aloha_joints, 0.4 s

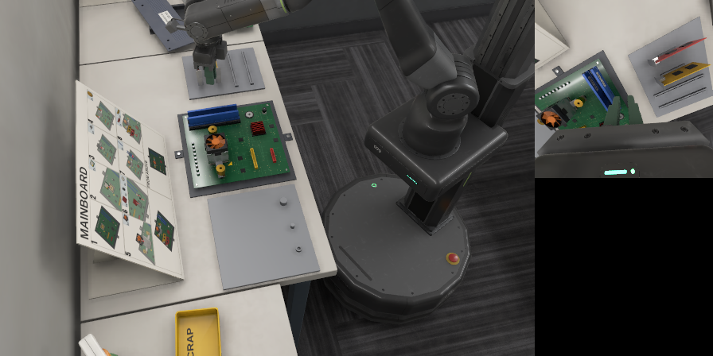R joints 41 46 66 0 68 6, 462 -436 958, 0 0 -100, -74 -68 0, 13. Torso joints 449. Base. Camera 948 420 1882, -36 -45 -82, -79 61 1
[0.716, 0.799, 1.160, 0.003, 1.183, 0.109, 0.12, 0.449, 0.000, 0.000, 0.000]

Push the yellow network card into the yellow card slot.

[0.774, 0.811, 1.126, -0.005, 1.205, 0.368, 0.14, 0.449, 0.000, 0.000, 0.000]
